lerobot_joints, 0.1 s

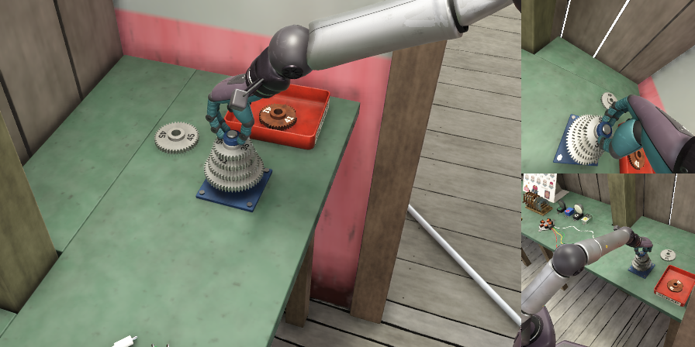R joints 14 49 37 78 -54 30 35, 708 118 130, 1 0 -100, 99 16 1, 24, tips 15 27 124, 24 65 125, 6 66 125, -10 40 59, -21 40 53. Torso joints 702. Camera 89 660 841, 51 -50 -70, -71 -70 -1
{"j1.pos": 13.7, "j2.pos": 48.8, "j3.pos": 37.5, "j4.pos": 77.6, "j5.pos": -53.9, "j6.pos": 29.7, "j7.pos": 35.3, "grip.pos": 25, "thumb_x.pos": 15.4, "thumb_y.pos": 26.9, "thumb_z.pos": 124.0, "index_x.pos": 23.6, "index_y.pos": 65.4, "index_z.pos": 124.9, "middle_x.pos": 6.2, "middle_y.pos": 65.9, "middle_z.pos": 124.6, "ring_x.pos": -9.8, "ring_y.pos": 40.5, "ring_z.pos": 58.9, "little_x.pos": -21.4, "little_y.pos": 40.1, "little_z.pos": 53.1, "t1.pos": 702.0}

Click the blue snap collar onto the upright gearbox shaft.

{"j1.pos": 13.7, "j2.pos": 48.7, "j3.pos": 37.5, "j4.pos": 77.6, "j5.pos": -53.8, "j6.pos": 29.8, "j7.pos": 35.4, "grip.pos": 11, "thumb_x.pos": 15.4, "thumb_y.pos": 28.4, "thumb_z.pos": 123.5, "index_x.pos": 23.6, "index_y.pos": 64.9, "index_z.pos": 124.4, "middle_x.pos": 6.2, "middle_y.pos": 65.5, "middle_z.pos": 124.1, "ring_x.pos": -9.8, "ring_y.pos": 40.5, "ring_z.pos": 59.9, "little_x.pos": -21.4, "little_y.pos": 40.1, "little_z.pos": 54.1, "t1.pos": 702.2}
